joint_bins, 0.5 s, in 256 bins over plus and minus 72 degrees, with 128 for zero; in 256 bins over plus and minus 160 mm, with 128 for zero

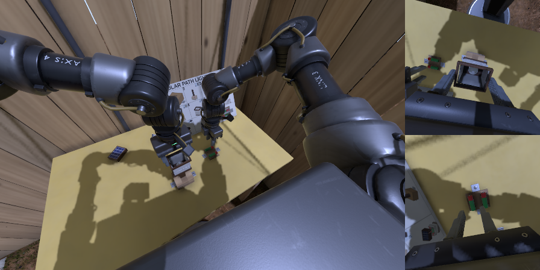R joints 106 29 -126 113 -58 2 75, 477 -229 87, 0 0 -100, -100 -10 0, 34. L joints 114 -6 -103 110 -65 18 -147, 379 -49 204, -3 -4 -100, -10 99 -3, 74. Torso joints 783. Base. Camera 120 -31 624, 58 -25 -77, -40 -92 0

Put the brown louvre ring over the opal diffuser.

128 128 128 128 128 128 128 78 129 125 127 128 126 127 130 150 128 128 128 128
